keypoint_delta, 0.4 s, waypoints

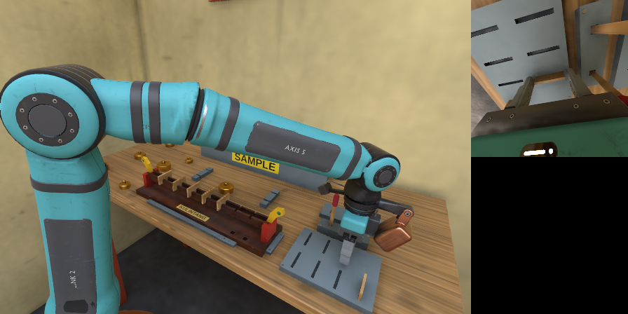R 279 447 459, 0 100 0, 56 0 83, 65. Base. Camera 479, 1 41 91, 100 -1 0

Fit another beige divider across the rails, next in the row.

R500495500511500516489500483
